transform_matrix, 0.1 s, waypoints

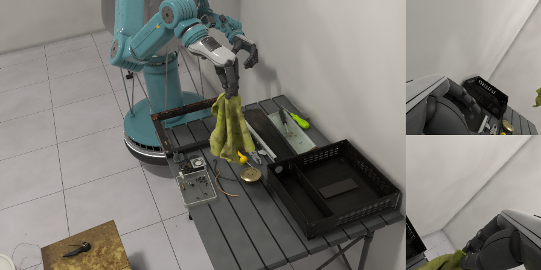R 607 -587 384, 24 -11 -97, 87 -41 26, 0, tips 16 40 126, 22 53 126, 3 49 126. L 440 -126 190, 3 -95 -31, -100 -3 -1, 32, tips 15 -23 124, 21 -70 126, 4 -70 125. Camera 947 -1327 906, -39 68 -62, 90 43 -10
right matrix: 0.428 0.872 0.236 0.607 0.904 -0.414 -0.106 -0.587 0.006 0.259 -0.966 0.384; gripper: 0.000; thumb: 0.016 0.040 0.126; index: 0.022 0.053 0.126; middle: 0.003 0.049 0.126
left matrix: 0.003 -0.999 0.035 0.440 -0.308 -0.034 -0.951 -0.126 0.951 -0.008 -0.308 0.190; gripper: 0.032; thumb: 0.015 -0.023 0.124; index: 0.021 -0.070 0.126; middle: 0.004 -0.070 0.125

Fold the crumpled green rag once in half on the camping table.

right matrix: 0.426 0.875 0.229 0.608 0.905 -0.412 -0.108 -0.588 0.000 0.253 -0.967 0.388; thumb: 0.020 0.079 0.104; index: 0.019 0.026 0.112; middle: 0.005 0.035 0.118
left matrix: 0.014 -0.999 0.032 0.440 -0.309 -0.034 -0.950 -0.126 0.951 0.003 -0.309 0.195; middle: 0.004 -0.071 0.125
